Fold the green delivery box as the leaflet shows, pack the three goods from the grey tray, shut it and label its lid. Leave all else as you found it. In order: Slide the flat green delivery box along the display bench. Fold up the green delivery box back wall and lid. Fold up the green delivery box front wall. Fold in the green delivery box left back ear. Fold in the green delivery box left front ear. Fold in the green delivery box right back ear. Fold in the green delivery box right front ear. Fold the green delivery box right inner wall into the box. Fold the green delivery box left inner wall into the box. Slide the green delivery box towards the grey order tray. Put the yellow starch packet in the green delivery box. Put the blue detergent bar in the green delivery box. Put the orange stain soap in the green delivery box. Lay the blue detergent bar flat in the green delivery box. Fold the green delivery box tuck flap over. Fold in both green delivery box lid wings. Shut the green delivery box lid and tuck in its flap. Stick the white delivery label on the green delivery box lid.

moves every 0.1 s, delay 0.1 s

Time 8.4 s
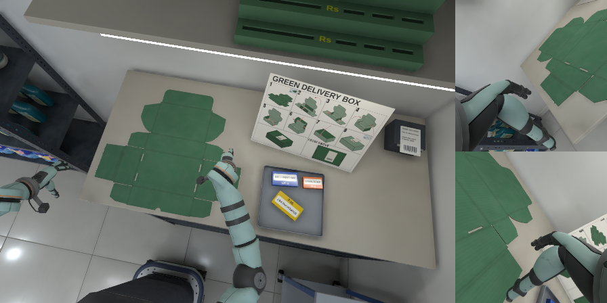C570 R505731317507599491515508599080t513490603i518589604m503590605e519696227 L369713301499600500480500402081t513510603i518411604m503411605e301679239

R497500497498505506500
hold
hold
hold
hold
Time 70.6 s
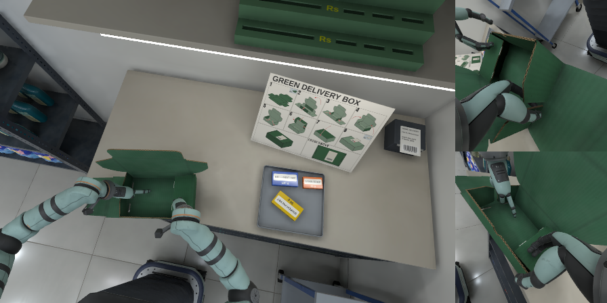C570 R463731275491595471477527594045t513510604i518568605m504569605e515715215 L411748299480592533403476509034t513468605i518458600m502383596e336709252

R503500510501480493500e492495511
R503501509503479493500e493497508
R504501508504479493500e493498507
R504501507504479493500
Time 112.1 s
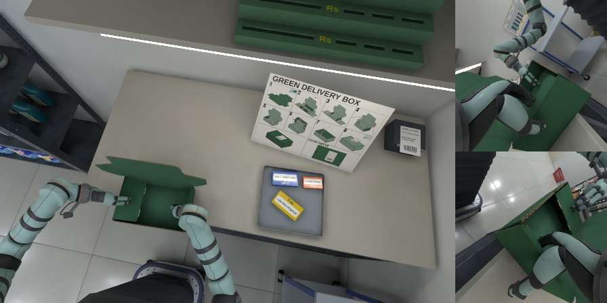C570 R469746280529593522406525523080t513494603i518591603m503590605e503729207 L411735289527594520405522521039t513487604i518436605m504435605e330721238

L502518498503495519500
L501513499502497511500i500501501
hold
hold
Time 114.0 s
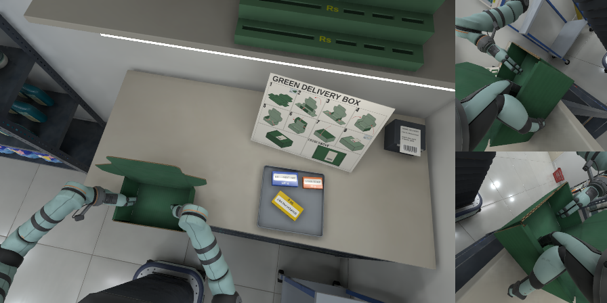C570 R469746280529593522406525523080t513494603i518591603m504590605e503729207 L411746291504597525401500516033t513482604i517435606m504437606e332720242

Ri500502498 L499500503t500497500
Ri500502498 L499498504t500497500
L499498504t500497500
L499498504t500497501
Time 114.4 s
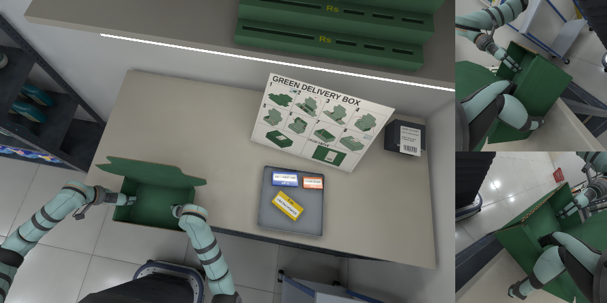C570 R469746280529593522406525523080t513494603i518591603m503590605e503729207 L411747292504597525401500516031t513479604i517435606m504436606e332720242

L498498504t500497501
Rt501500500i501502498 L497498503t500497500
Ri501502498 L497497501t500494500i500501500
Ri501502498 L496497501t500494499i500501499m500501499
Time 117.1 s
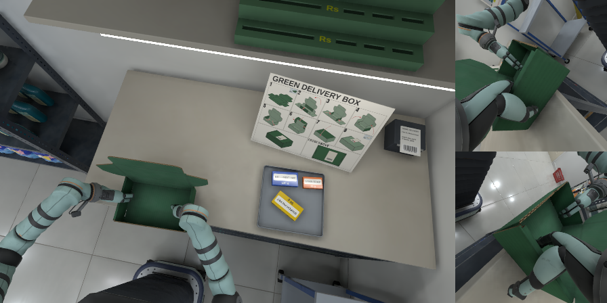C570 R469746280529593522406525523080t513494603i518591603m504588605e503728207 L408746294504597525401500516003t513458602i518443604m504442604e331719242

hold
Ri501504497
hold
Rm500504500
Ri502504497
Ri502504497
Rt499501500i502504497
Rm500505500
Ri502504497
Ri502504497
Ri502504497 L500498499501500500500t504475484i499518493m500508497
Rt501500500i502504497m500506499 L501501498506500499500t503480489i499514496m499505499
Ri502504497m499506499 L502504497512500498500t502484492i499511497m499504499
Ri502504497 L502504497515500498500t502486493i499509497m500503499
L502506497514500498500t502487494i499507498m500502499
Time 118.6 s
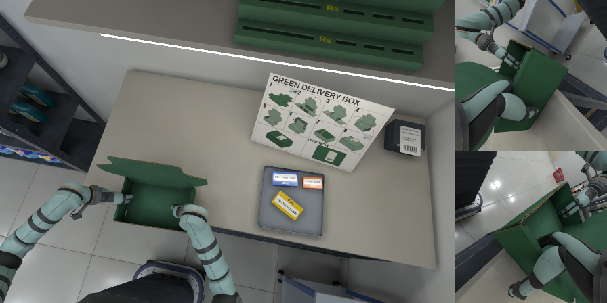C570 R469746280530593522406525523080t513494603i518591603m504589605e503728207 L408746294506594534401501515004t513459603i518443604m503442604e331721239

Rm500506499 L501510498509500499500t501488494i499506498m500501499
L501513499t501485493i500504499
L500516500t502485493
L499517500501502500500i500502500m500499501
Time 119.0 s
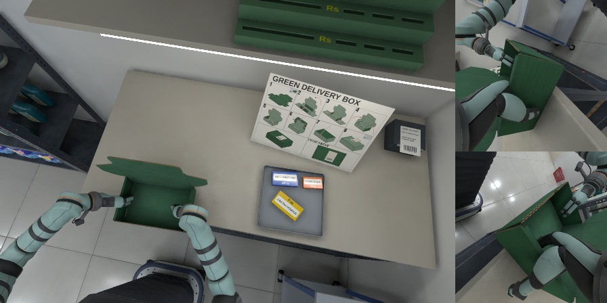C570 R469746280530593521406525523080t513494603i518592603m503590605e503728207 L409747294507589545401500514006t512462603i517445603m504443603e330724234

Ri503503498 Lt503485494i500501500
Ri503502498m501504500
Ri503502498 Lt504485494
hold
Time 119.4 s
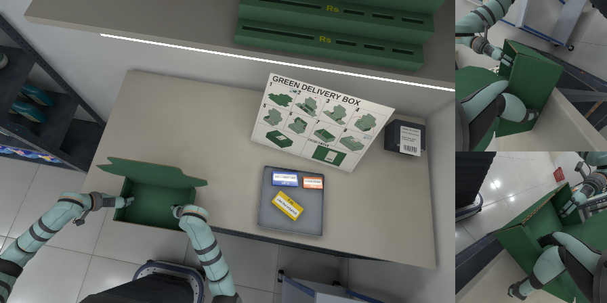C570 R469746280530593522406525523080t513494603i518592603m503590605e503728207 L409747293506590544401500514007t510463604i517445604m503442604e330724235

Lt504485494
Ri502502498
Rm501504500
hold
Ri502502499 Lt504486494
Rt501500500
hold
Rm502504499
hold
hold
Ri501501499m502503500
Ri501501499
Ri501501499
Ri501502499
hold
hold
Rt499500500
Rm502502500
hold
hold
hold
hold
Rt501500500
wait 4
Ri500502498
Ri500502498
Ri500502498m502501499
Ri500502498
Ri500502499m502501500
hold
hold
hold
Ri501502498
Rm501500501
hold
hold
Rm500500501
hold
Ri501503498
hold
hold
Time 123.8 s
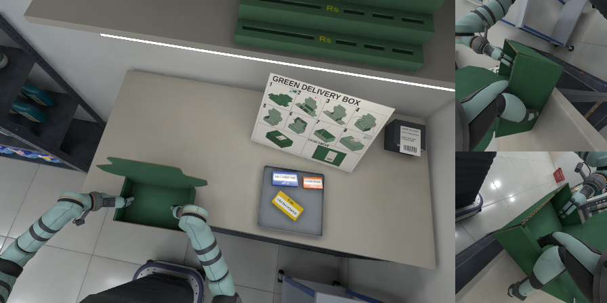C570 R469746280530593522406525523080t513494603i518590604m504590605e503728207 L409747293506590544401500514007t510463604i517445604m503442604e330724235

hold
Rt499500500i502503498
Ri502503498
Ri501503498
Ri501503498
Rt501500500i501503498m499500500
Ri501504498
hold
Rm499499500
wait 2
Ri501503498m500499501
Ri501503498m501500500
Ri501503498
Rt501500500i501503498
Ri501503498
Ri501503498
Ri501503498
Ri501503498
Ri501503498
Ri501503498
Ri501503498
Ri501503498m501501501
Ri501503498
Ri501503498
Ri501503498
Rt499500500i501503498m501501500
Ri501503498
Ri501503498
Ri501503498 Lt503490496
Ri501503498 L499511501t501497499i500501500e502508490
Rt501500500i501503498 L499507501t500501500i500499500m500499500
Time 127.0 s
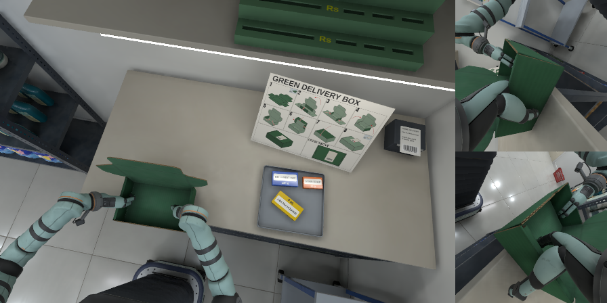C570 R469746280530593522406525523080t513494603i518591603m503589605e503728207 L409747293506590544401500514007t510463604i517445604m503442604e330724235

Ri500503498m501502500 L499503502t500501500i500498500m500498500
R500503501i500503498m500502500 L498500501t500501500i500497500m500497500
R500500501i500504498 L498499501t500502499i500497500m500497500
R501495502 L499498502t500507500i500495501m500495501
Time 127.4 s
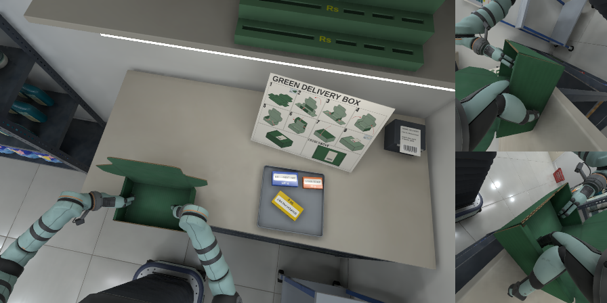C570 R469746280530593521406525522080t514494603i518591603m504589605e503728207 L409747293507589544401500515011t510466604i517443604m503440604e331725234

R503492508504500498500i500503498 L501496507t502515500i500495501m500497501
R504492515508500499500t499497501i499500500m500499500 L504494513i500497501m500499501
R505495518510500500500t499496501i500499501 L506496515t502508500i500500501m500502500
R505497518511500500500i500498501e493503500 L506499516i500502500m500503500
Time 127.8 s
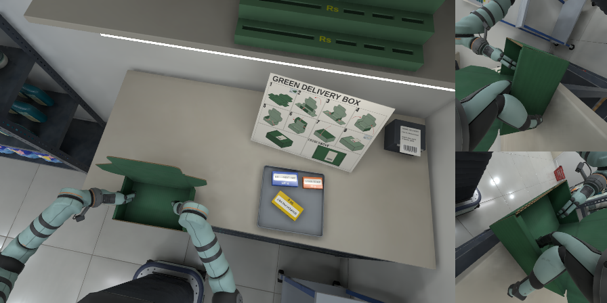C570 R470744284531591526406525524080t513493603i518591604m504591605e503727209 L410746297507589545401500516027t512477604i518438605m503436605e332723237

R505499518511500500500t500499500e493503499 L506500517i500503500m500504500
R506500518510499500500e497501500 L507500516
R510499515e501498502 L512499513
R516499512502500500500 L518499512
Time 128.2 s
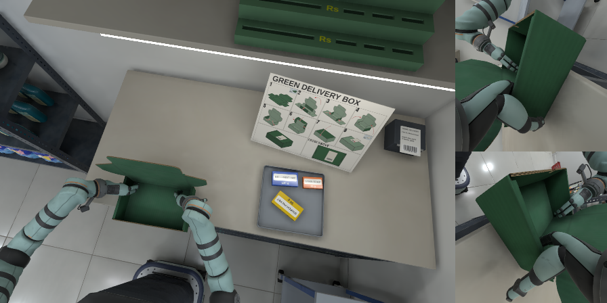C570 R473744293531586540406521527080t513490603i518589604m504590605e501728209 L413746305508589546401500516027t512480604i517441605m503440605e337721241

R525499514501501500500 L526499515501501500500
R532499517 L533499519i500501500m500501500
R534499519500501500500 L536499521500501500500t501493499i500505499m500503499
R533499519500502500500 L537499520t501488497i500508498m500504498
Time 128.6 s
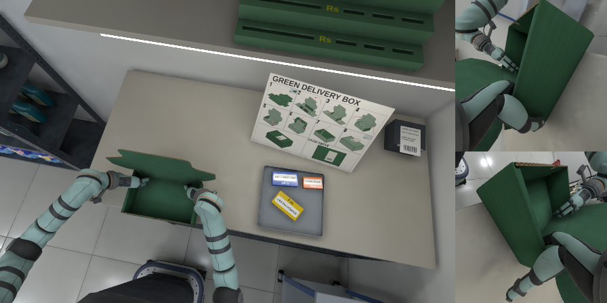C570 R483743300531586542406521528080t513490603i518589604m504590605e505725211 L424746312508588546401500517027t512480604i517441605m503441605e347719248

R533499519m499500500 L536498520t501487497i500508498m500504499
R531498517 L533498519501501500500t501493499i500503500m500501500
R523498513500501500500 L526498515t499510503i500493502m500496502
R515498509 L517498509t499514503i500491502
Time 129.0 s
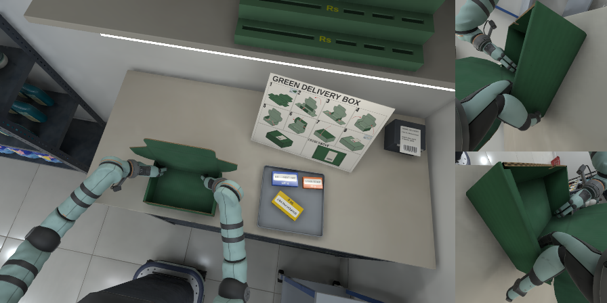C570 R498744309531586541406520529080t513490603i518589604m503590605e509718217 L439746322508589545402500519010t513470602i517449604m503445604e364712255

R508498504 L509499504t499513502i500494501m500497501
R503499501 L503499501t500504500
L500498500t500499500
R499498499 L499498499
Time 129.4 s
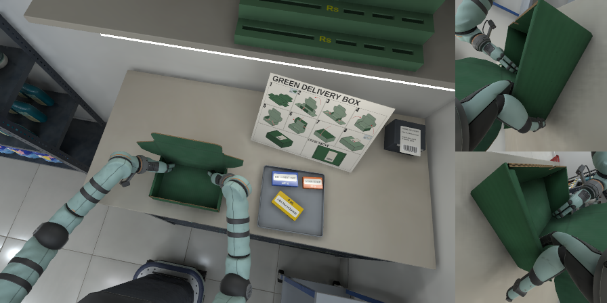C570 R502744312531586540407520530080t513490603i518589604m503590605e510716219 L445746325508589546402500519029t512483605i518441605m503441605e370709257

hold
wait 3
R498499499 L499498498
L498498498
R498498499
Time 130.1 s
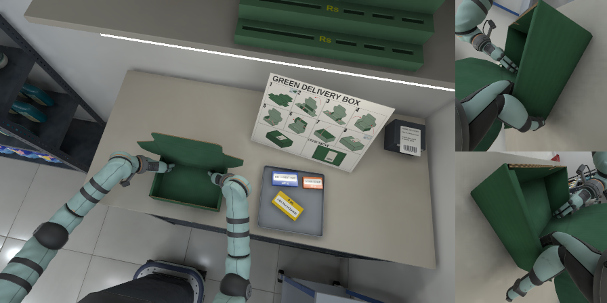C570 R502744312531586540407520530080t513490603i518589604m503590605e509716219 L445746325509588546402500519027t513481605i518441605m503441605e370709257

hold
hold
R499496496m500499500 L499496496
R498482486500499503500t500506501i500494501m500494500 L496480485498500500500
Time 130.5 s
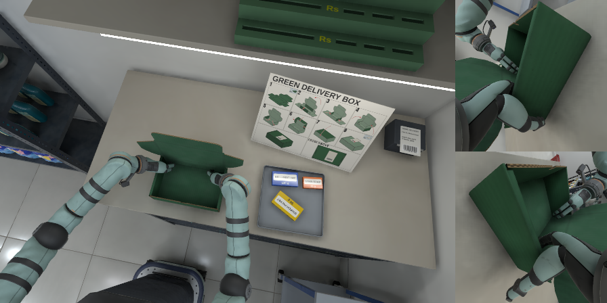C570 R502744312532586540407520530080t513490603i518589604m503590605e509716219 L445746324509588546402500519027t513481605i518441605m503441605e370709257

R496466475499497507500t500511501i500489501m500488500e510502491 L493463474497501500500
R497459470496494514500t500507501i500492501m500488500 L490455470494501501500
R501461471495494519500t500505500i500496500m500495500 L486457471490500501500e485492506
R508473476496506516500t500501500i499500500m501500500 L475470479485494497500
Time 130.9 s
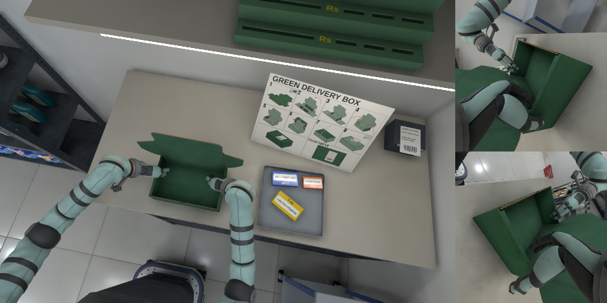C570 R500732303520590540404510525068t513498605i518579606m503579605e514716215 L442733315508591542402500519027t512481605i518441605m503441605e363709257

R515485480497519511500t500512501i500493501m500498500 L464484488480487492500
R518490482498525507500t499501500i500499500m500498500 L458490491478483490500
R518491482498527506500t500508500i500496500m500497500e507510478 L456492491478483491500
R518491482498527506500t501520498i500488499m500492499e506509480 L456492491478483491500
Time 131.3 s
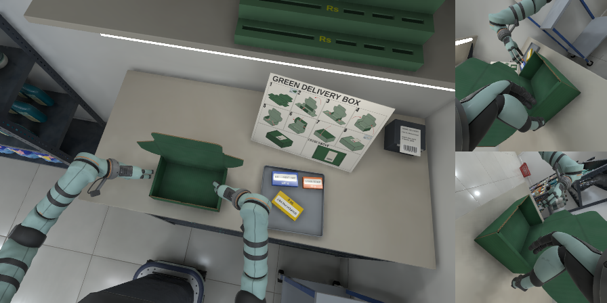C570 R506724294511594533411494545058t513505605i518575606m503577605e521717207 L428725308512598518401512502027t512481605i518441605m503441605e350710256

R518491482498527506500t500499500i500501500m500499500e507506481 L456492491478483490500
R519491482498527506500t500492499i500504499m500502500e506505483 L457493491478483490500
R519491482498527505500e506503484 L458493491478483491500
R519492482497526505500e506502486 L457493491479483491500
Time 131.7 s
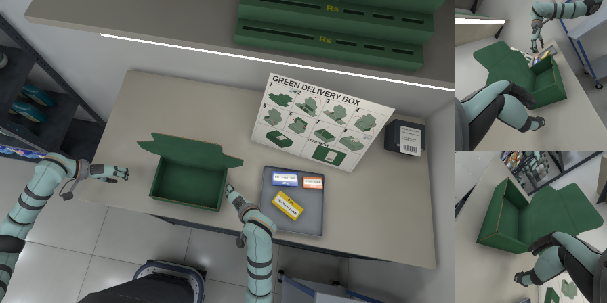C570 R514721286514596525438489578053t513509605i518574606m503574605e524721198 L410722304525596491407521471027t512481605i518441605m503441605e334711250

R517492484498524505500i500501500 L457493491479483491500
R510494490499515504500t500499500 L458494490478483490500
R503497496 L460495491480484491500
R500499499500501500500 L475496494488491495500
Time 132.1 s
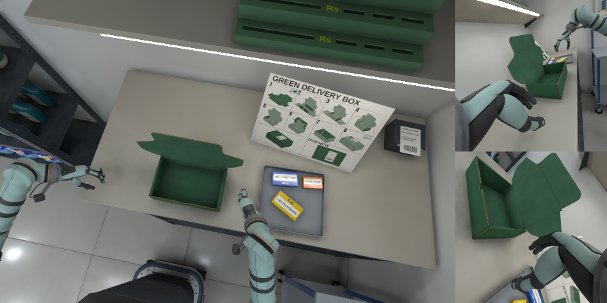C570 R521718279514597518467487594061t513503604i518576605m503576605e526721192 L392719299543585469422519441027t512481605i518441605m503441605e319711241

hold
L500499499499500500500
hold
hold
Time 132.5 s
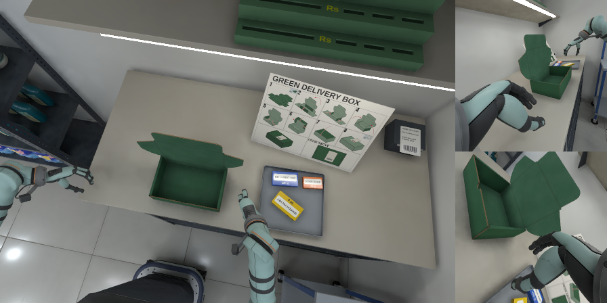C570 R521718279514597518468488594061t513502604i518576605m503576605e526721192 L386718298550579464428515433027t512481605i518441605m503441605e315710237

hold
B503497500
R500498499 B510488500
B520475500
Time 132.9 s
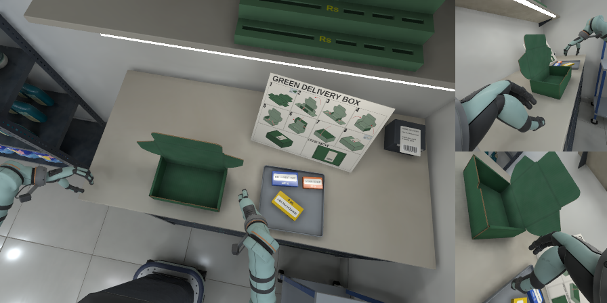C570 R521718279515597518468488594061t513502604i518576605m503576605e526721193 L386718298550579464428515433027t512481605i518441605m503441605e315710237

L507499502500500501500 B528466500
B531463500
B529465501
B522473501
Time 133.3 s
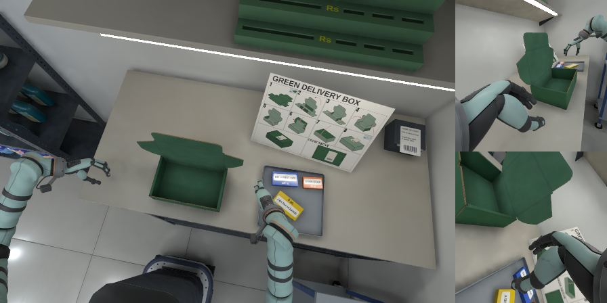C570 R537719288514597518468488594061t513502604i518576605m503576605e541721201 L402718306549579464427515433027t512481605i518441605m503441605e330710246

B512485500
hold
hold
hold
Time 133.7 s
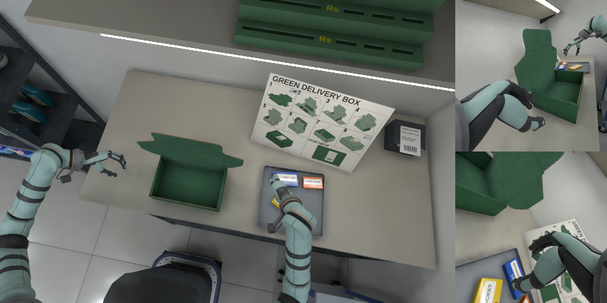C570 R546719293514597518468488594061t513502604i518576605m503576605e550721205 L411718311549579464428514433027t512481605i518441605m503441605e338710249

hold
hold
hold
hold
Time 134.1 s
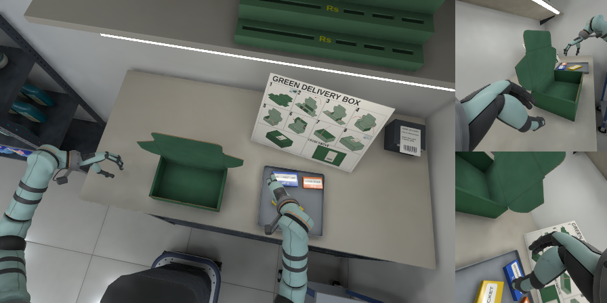C570 R545718292514597518468488594061t513502604i518576605m503576605e550721205 L410718311549579464428515433027t512481605i518441605m503441605e339710250

hold
hold
R500499499500502500500
R507505497499511503500t500495500i500505500m500506500
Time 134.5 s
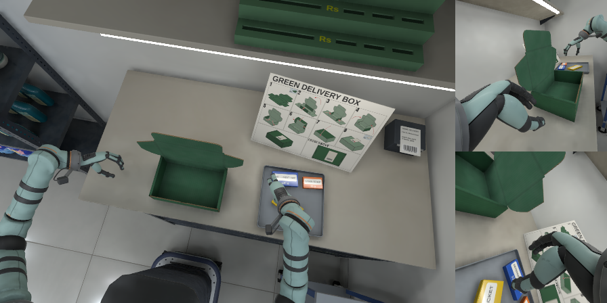C570 R545718292515597518468488594061t513502604i518576605m503576605e550721205 L410718310549579464428515433027t512481605i518441605m503441605e338710250

R513511494498521505500t500494500i500506500
R515512492498526505500m500505500
R514512491498527505500e489510497
R514512492498527506500i500501500
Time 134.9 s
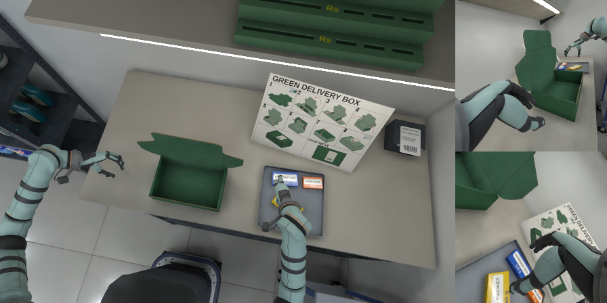C570 R550722290513599512495489599072t513497604i518582605m503582605e549724203 L410718311549579464428515433027t512481605i518441605m503441605e339710250

R515513492498527506500
R515513492497527505500
R515512492497527505500
R514511492498525505500
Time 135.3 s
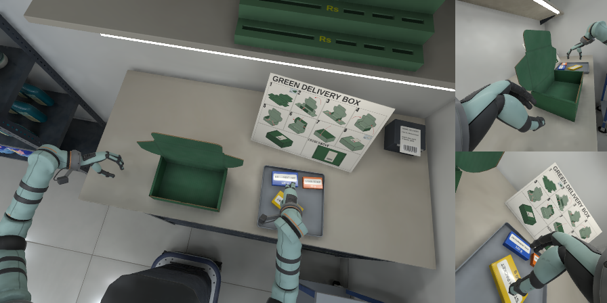C570 R556729287507600504536494593073t513496604i518583605m503582605e544728202 L410718311549579464428515433027t512481605i518441605m503441605e339710250

R512510493498522504500
R508506495498515503500
R504502497499508501500
hold
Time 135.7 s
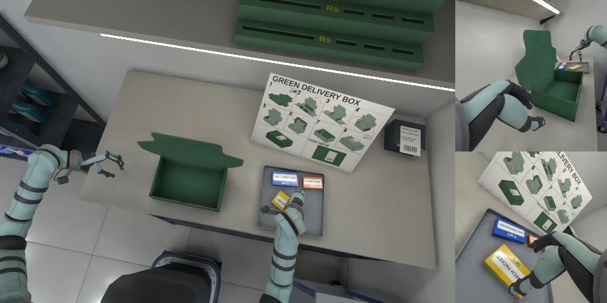C570 R561733284500600500564500577073t513496604i518583605m503582605e539730204 L410718311549579464428515433027t512481605i518441605m503441605e339710250

R500499499
hold
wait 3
R501498499
hold
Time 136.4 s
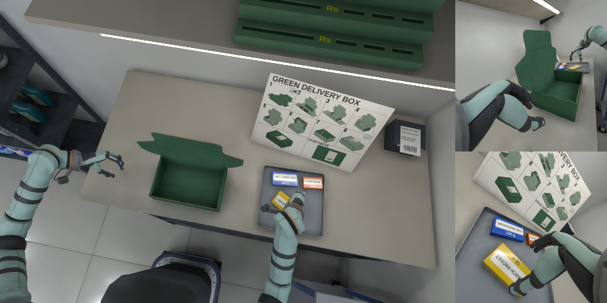C570 R561734284501600500566500575073t513496604i518583605m503582605e539730204 L410718311549579464428515433027t512481605i518441605m503441605e339710250

hold
R500499499
hold
R500501499
R499514499
R498527498
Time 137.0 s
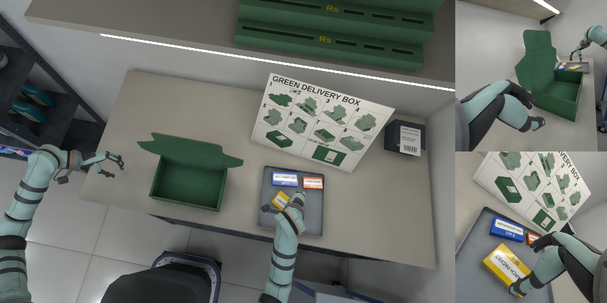C570 R561734284501600500566500575073t513496604i518583605m503582605e539730204 L410718311549579464428515433027t512481605i518441605m503441605e339710250

R498529498
R499523498
R500512499
hold
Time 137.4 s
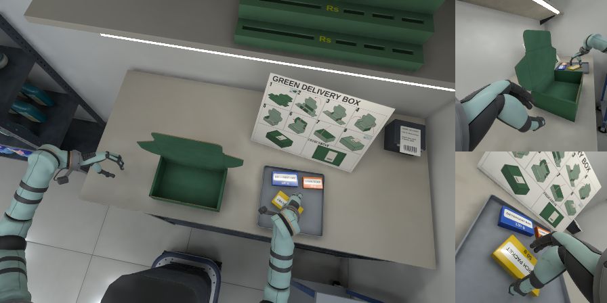C570 R561746284501600499566500575073t513496604i518583605m503582605e538732199 L410718311549579464428515433027t512481605i518441605m503441605e339710250

R500499499
hold
Rt500504500i500497500m500497500
Rt500506500i500495500m500495500
R500499499t500506500i500495500m500495500
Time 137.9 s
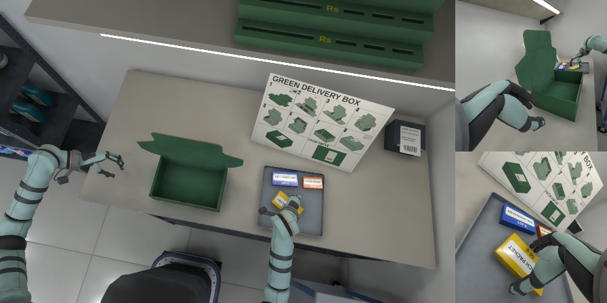C570 R561747284501600500566500575070t513498604i518581605m503581605e538732198 L410718311549579464428515433027t512481605i518441605m503441605e339710250

Rt500506500i500495500m500495500
Rt500506500i500495500m500495500
Rt500506500i500495500m500495500
Rt500505500i500495500m500495500
